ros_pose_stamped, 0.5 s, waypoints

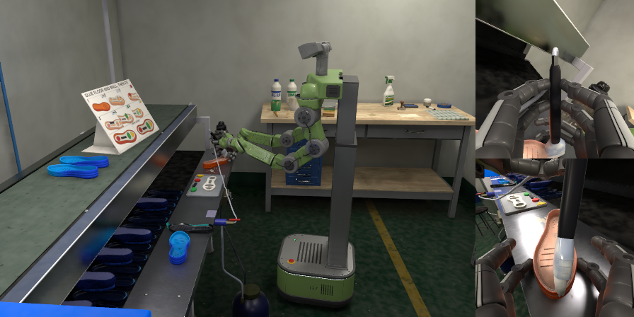R 612 -77 31, 36 87 -35, 92 -39 0, 111, tips 18 -65 146, 18 62 147, -18 40 146, -18 -40 147. L 649 -46 162, 80 -60 -4, -50 -70 51, 9, tips 19 13 145, 18 -13 145, -18 -13 146, -18 15 146. Base. Camera -47 2258 869, 22 -92 -33, -97 -23 -1
right_pose: {position: {x: 0.6117, y: -0.0769, z: 0.0308}, orientation: {x: -0.683, y: -0.454, z: -0.476, w: 0.317}}
right_gripper: {position: 0.1108}
right_thumb: {thumb_x: 0.0184, thumb_y: -0.0646, thumb_z: 0.1463}
right_index: {index_x: 0.0184, index_y: 0.0622, index_z: 0.1467}
right_middle: {middle_x: -0.0184, middle_y: 0.0403, middle_z: 0.1464}
right_ring: {ring_x: -0.0184, ring_y: -0.0401, ring_z: 0.1467}
left_pose: {position: {x: 0.6487, y: -0.0456, z: 0.1616}, orientation: {x: 0.721, y: -0.038, z: 0.576, w: 0.383}}
left_gripper: {position: 0.0092}
left_thumb: {thumb_x: 0.0186, thumb_y: 0.0126, thumb_z: 0.1455}
left_index: {index_x: 0.0184, index_y: -0.0125, index_z: 0.1452}
left_middle: {middle_x: -0.0184, middle_y: -0.0126, middle_z: 0.1455}
left_ring: {ring_x: -0.0184, ring_y: 0.0148, ring_z: 0.1459}
base: {forward: 0.0000, left: 0.0000, turn_left: 0.000}

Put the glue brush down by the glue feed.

right_pose: {position: {x: 0.6117, y: -0.0768, z: 0.0309}, orientation: {x: -0.683, y: -0.455, z: -0.476, w: 0.316}}
right_gripper: {position: 0.1104}
right_thumb: {thumb_x: 0.0184, thumb_y: -0.0642, thumb_z: 0.1464}
right_index: {index_x: 0.0184, index_y: 0.0615, index_z: 0.1466}
right_middle: {middle_x: -0.0184, middle_y: 0.0329, middle_z: 0.1457}
right_ring: {ring_x: -0.0184, ring_y: -0.0321, ring_z: 0.1459}
left_pose: {position: {x: 0.6434, y: -0.0441, z: 0.1606}, orientation: {x: 0.721, y: -0.040, z: 0.576, w: 0.382}}
left_gripper: {position: 0.0000}
left_thumb: {thumb_x: 0.0184, thumb_y: -0.0100, thumb_z: 0.1333}
left_index: {index_x: 0.0184, index_y: 0.0214, index_z: 0.1251}
left_middle: {middle_x: -0.0184, middle_y: 0.0188, middle_z: 0.1269}
left_ring: {ring_x: -0.0184, ring_y: -0.0187, ring_z: 0.1268}
base: {forward: 0.0000, left: 0.0001, turn_left: 0.000}
